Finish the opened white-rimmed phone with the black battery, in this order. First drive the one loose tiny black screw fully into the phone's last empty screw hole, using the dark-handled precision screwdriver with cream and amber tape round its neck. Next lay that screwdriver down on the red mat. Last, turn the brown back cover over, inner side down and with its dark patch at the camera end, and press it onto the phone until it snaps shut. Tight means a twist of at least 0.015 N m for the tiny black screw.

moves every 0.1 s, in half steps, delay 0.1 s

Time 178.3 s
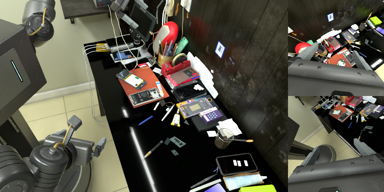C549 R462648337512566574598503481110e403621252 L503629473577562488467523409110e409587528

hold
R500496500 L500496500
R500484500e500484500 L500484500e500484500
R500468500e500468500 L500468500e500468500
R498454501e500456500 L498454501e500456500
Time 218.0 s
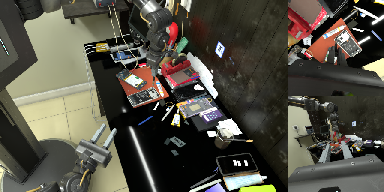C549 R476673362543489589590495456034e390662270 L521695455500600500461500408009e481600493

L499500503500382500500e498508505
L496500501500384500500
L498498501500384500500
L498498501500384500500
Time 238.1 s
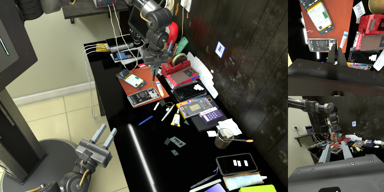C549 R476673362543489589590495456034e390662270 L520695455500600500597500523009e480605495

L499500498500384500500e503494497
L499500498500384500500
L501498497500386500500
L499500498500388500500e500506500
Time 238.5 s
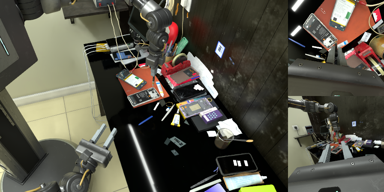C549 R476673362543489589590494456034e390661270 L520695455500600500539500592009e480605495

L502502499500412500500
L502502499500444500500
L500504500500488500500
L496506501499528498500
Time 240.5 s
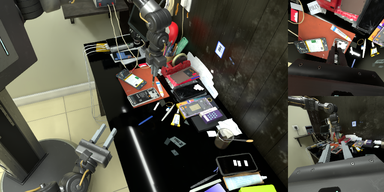C549 R476673362543489589590494456034e390661270 L521695455500600500544500410009e481599493

L500504500500618500500
L500504500500620500500
L499504498500620500500
L497504499500620500500
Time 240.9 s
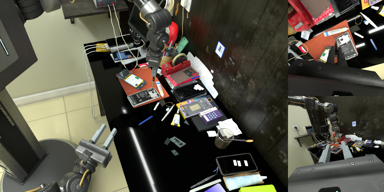C549 R476673362543489589590495456034e390661270 L521695455500600500462500407009e482597492

L497504499500618500500
L498504501500618500500
L498504501500618500500e500500500
L500504500501620502500e500510504
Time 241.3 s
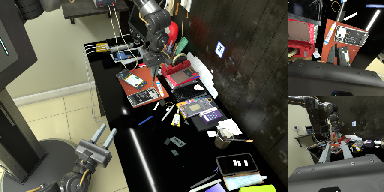C549 R476673362543489589590494456034e390661270 L520695454500600500406500466009e482596491

L498504501501618502500
L496504501500610500500
L498504501500570500500
L498504501500528500500
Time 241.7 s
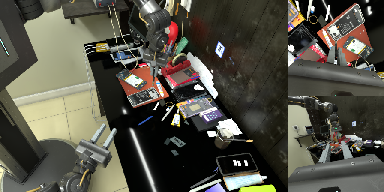C549 R476673362543489589590495456034e390662270 L520695454500600500411500546009e482596492

hold
hold
L501504502499502503500
hold
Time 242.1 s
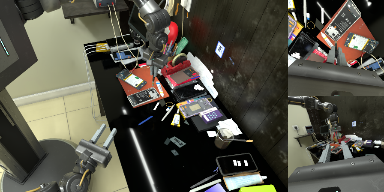C549 R476673362543489589590494456034e390662270 L520695454501600500417500556009e482596492

L501504502
hold
L500502500
L500498500
L500496500500476500500
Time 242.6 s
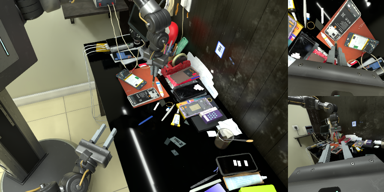C549 R476673362543489589590495456034e390662270 L520695455500600500418500557009e482596491

L502498499500432500500
L500498500500396500500
L501500497502384499500
L502500499502384499500
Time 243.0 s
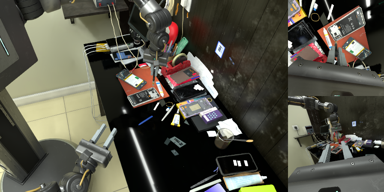C549 R476673362543489589590495456034e390662270 L520695455500600500404500529009e482597492

L502500499500384500500e500510504
L501498502500384500500
L501498502500382500500
L501500502500386500500
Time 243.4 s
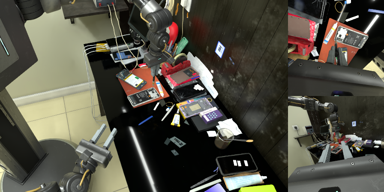C549 R476673362543489589590495456034e390662270 L521695455500600500421500439009e481600493

L501500502500384500500e500508504
L500500500502384499500
L498500501502382499500
L498500501500384500500
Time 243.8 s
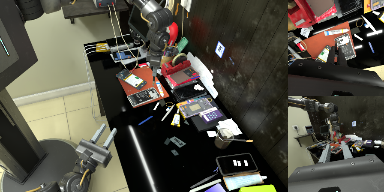C549 R476674362543489589590495456034e390662270 L521695455500600500482500402009e481602493

L499500503500384500500e499506503
L499500503500386500500
L498500501500384500500
L498500501500382500500
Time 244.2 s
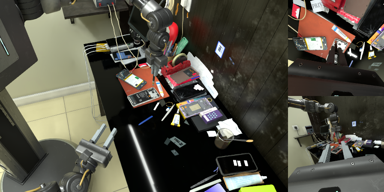C549 R476673362543489589590495456034e390662270 L521695455500600500560500420009e480604494

L498498501500382500500e499502503
L496498501500384500500e499492503
L497498499500386500500
L497500499500384500500
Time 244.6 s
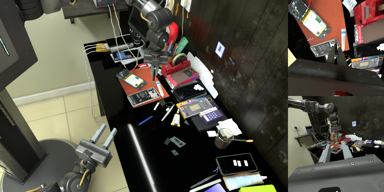C549 R476674362543489589590495456034e390662270 L520695455500600500600500503009e480605495

L497500499500382500500e502496499
L499500498500382500500
L499498498500384500500
L499500498500384500500e500506500
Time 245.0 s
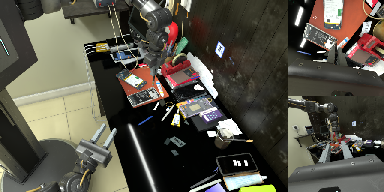C549 R476673362543489589590495456034e390662270 L520695455500600500565500576009e480605495

L499500498500384500500
L499500498500400500500
L499502498500428500500
L500504500
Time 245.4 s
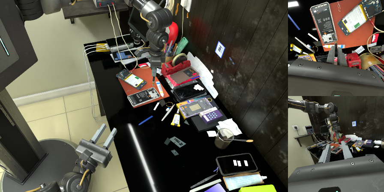C549 R476673362543489589590495456034e390662270 L520695455500600500500500600009e480606495

L498506501500506500500
L498504501500548500500
L499504503500586500500
L501504502501610502500e499488498
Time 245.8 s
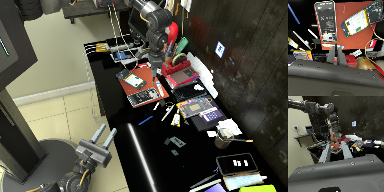C549 R476673362543489589590494456034e390662270 L520695455500600500485500599009e480607495

L501504502501618502500
L500504504500618500500
L499504503500620500500
L501504504500618500500e505486496
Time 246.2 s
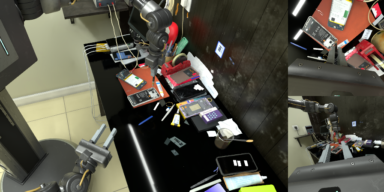C549 R476674362543489589590494456034e390661270 L520695455500600500565500576009e480605495

L501504502500618500500
L501504502500618500500
L500504500502620499500
L500504500502620499500
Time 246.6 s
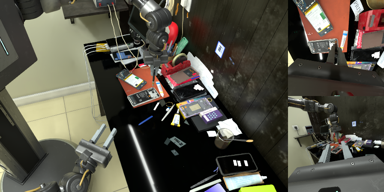C549 R476673362543489589590494456034e390661270 L520695455500600499600500503009e480603495

Re500502500 L501504502500618500500e505486491
L502504499501618502500
L504504499501620502500
L502504499500620500500
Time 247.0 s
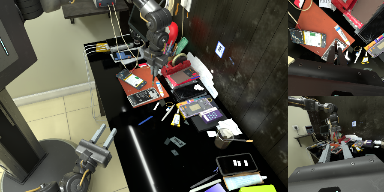C549 R476673362543489589590494456034e390662270 L521695455500600500569500428009e481600493

L502504499500620500500
L498504501499618498500
L499504498500616500500
L499504498500618500500
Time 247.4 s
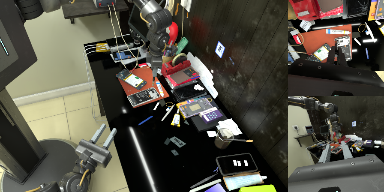C549 R476673362543489589590494456034e390662270 L521695455500600500492500400009e482599492

L499504498500620500500
L497504499500620500500
L498504501500620500500
L498504501500618500500
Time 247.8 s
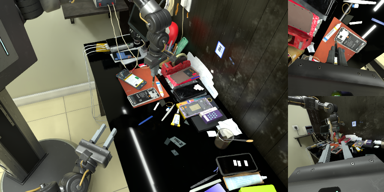C549 R476673362543489589590495456034e390662270 L521695455500600500428500431009e482597492

L498504501500618500500e500498500
L498504501500620500500
L500504500501620502500
L500504500501592502500
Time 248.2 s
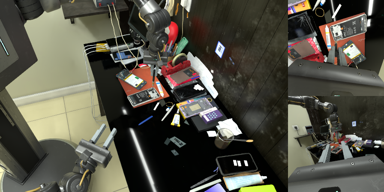C549 R476674362543489589590495456034e390662270 L520695455500600500402500518009e482596492

L498504501500550500500
hold
hold
hold
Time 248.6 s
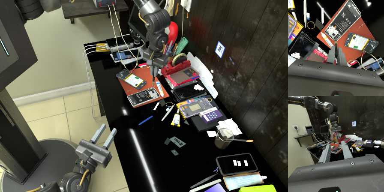C549 R476673362543489589590495456034e390662270 L520695455500600500417500556009e482594491

hold
L500484500501500502508
L501466502501498502500
L500468506502482499500
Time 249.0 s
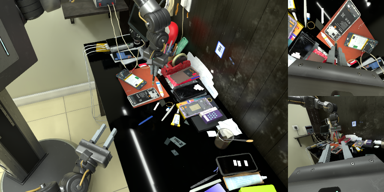C549 R476674362543489589590495456034e390662270 L520693455500600500417500556010e482594491

L497482510506460500500
L497496514511436500500
L498504516515416500500
L497508519518404497500
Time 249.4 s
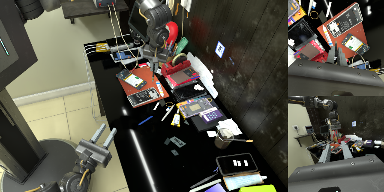C549 R476673362543489589590494456034e390662270 L520690457499600505403498525010e482593491

L497506519519400495500
L495506521520398492500
L495506519522398489500e513508478
L494508522522398485500e512496476
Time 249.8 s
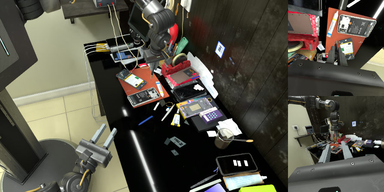C549 R476673362543489589590495456034e390662270 L519692461495599515407501463010e484595487

L495506521522400480500e511496474
L495506521524400480500e512502471
L495506519525400477500e512502471
L497506520527400475500e512504471
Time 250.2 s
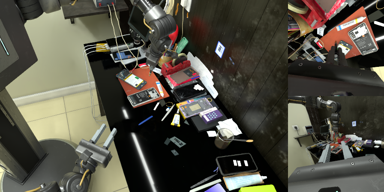C549 R476673362543489589590495456034e390662270 L518693466491596528465523409010e487596482

L495504521527402470500e511500472
L495504519528404467500e511502472
L495506519529404465500e512500465
L497506520530404462500e512508470
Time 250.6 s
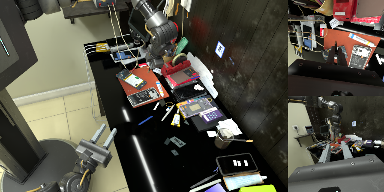C549 R476673362543489589590495456034e390662270 L517695470488591539537541416010e489596476

L498506522531406460500e511508468
L495506521531410458500e509508468
L495504519532412455500e508514471
L495504519532416455500e507514469
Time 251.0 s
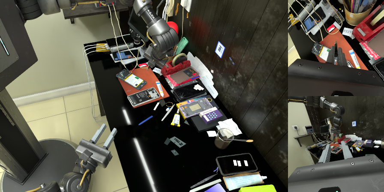C549 R476674362543489589590495456034e390662270 L516696474484586549589535469010e491598469

L497504519530422456500e507516474
L498504516526436462500e506516478
L497508510521452470500e503520481
L496520506512472482500e504522483
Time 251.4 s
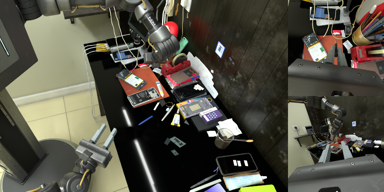C549 R476673362543489589590495456034e390662270 L516697478481580557597507523010e493601464

L499534503505486491500
L505538490
L508540477
L509540468500502500508
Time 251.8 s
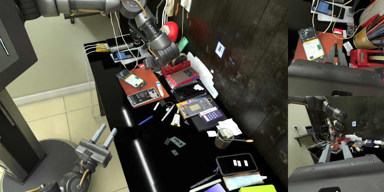C549 R476673362543489589590495456034e390662270 L516704477479579558594501533010e493607460

L509544468
L508546471
L508548476
L507546480
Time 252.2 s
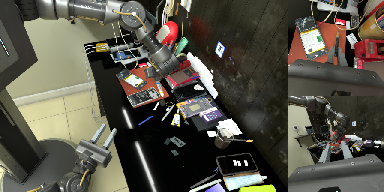C549 R476674362543489589590495456034e390662270 L518712471480579558595501532010e493615451

L505540485500500500510
L503524490499500498508
hold
hold
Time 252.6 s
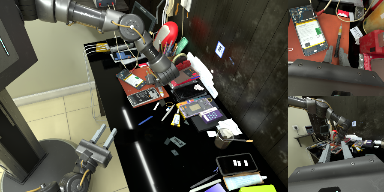C549 R476674362543489589590495456034e390662270 L519720468480579558595501532020e492624444

L501498502500500500500
hold
L500500500
hold
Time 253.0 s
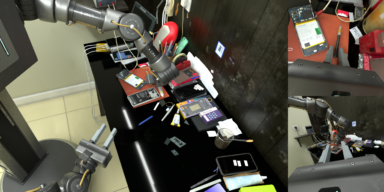C549 R476673362543489589590495456034e390662270 L519720468480579558595500532018e492624444

hold
hold
L502478495
L505454490500500500540
L508438486500506500540
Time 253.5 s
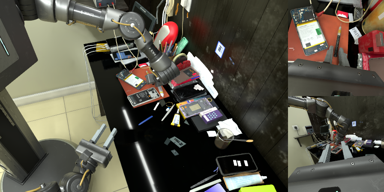C549 R476674362543489589590495456034e390662270 L519717467480579558595500532018e492622444

L512438487502514499540
L522458489501532497540
L529480493502550495540
L535492495502562493527
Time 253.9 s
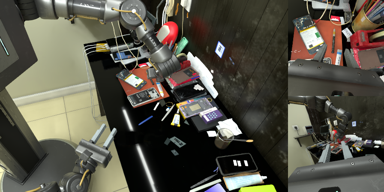C549 R476673362543489589590495456034e390662270 L523707465491579561599499516064e494612447

R500500500 L538494494503568492500
L538492494505570491500
L539492491512570491500e498488533
L539490491518566491500e497506531
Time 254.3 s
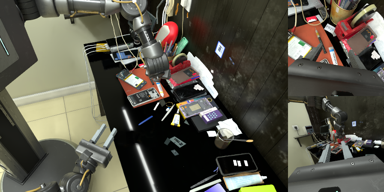C549 R476673362543489589590495456034e390662270 L531705464525576560594494468084e494605453

L539490491523566489500e495520532
L538490492525564488500e494524539
L536492492523558489500e490526547
L537502501518544491500e489524547
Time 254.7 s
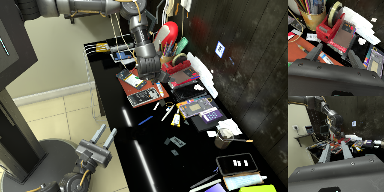C549 R476674362543489589590495456034e390662270 L539703462557564552569497428084e493608460

L540512510512530493500e489520549
L542520520507516495500e489520543
L542524524e488524535
L539526523500502500500e489524526
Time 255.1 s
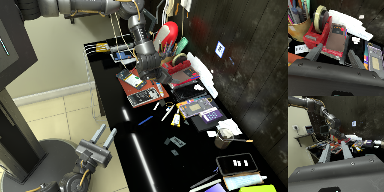C549 R476674362543489589590495456034e390662270 L546705463568558545555501416084e491613469

L534522521e491518521
L520512512e494510513
Le498504505
L500500500
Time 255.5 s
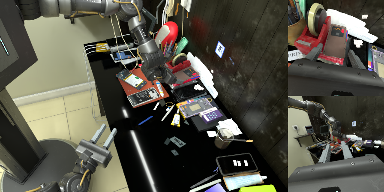C549 R476674362543489589590495456034e390661270 L552709467569557545554501416084e489617472

hold
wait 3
L498502501
L498506501
L498508501e496512506
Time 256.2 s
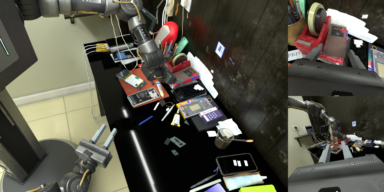C549 R476674362543489589590495456034e390662270 L552710467569558544554500416084e489617473

L500508500e495514509
L498508501e495512509
L500506500
L500506500
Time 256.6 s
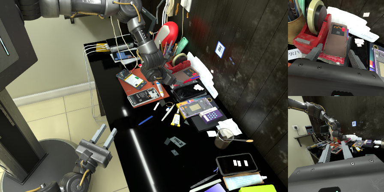C549 R476673362543489589590495456034e390662270 L552712467569558544554500416084e488619474

L500508500
L500508500e495512509
L500500500e500500500
hold
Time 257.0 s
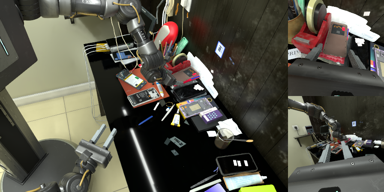C549 R476674362543489589590495456034e390662270 L552712468569557545554501416084e488621474

hold
hold
hold
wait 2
L499500498499500498497
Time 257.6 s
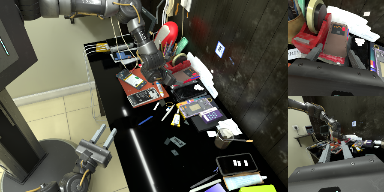C549 R476673362543489589590495456034e390662270 L552712468569557544554501416084e488620474

hold
hold
L500500500498500501497
hold
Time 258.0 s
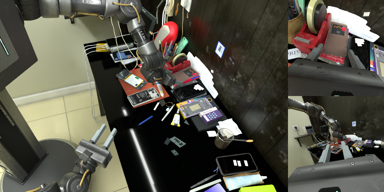C549 R476674362543489589590495456034e390662270 L552712467569557544554500416078e488620474

L500500500500500500497
hold
L500500500500500500497
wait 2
L500500500500500500497
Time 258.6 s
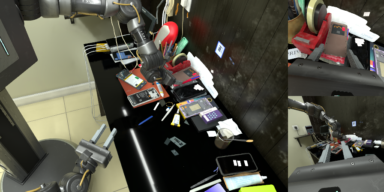C549 R476674362543489589590495456034e390662270 L552712467569557544554500416075e488620474

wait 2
L500478494
L499454486
L493432477499506503500
L482424471498514507500
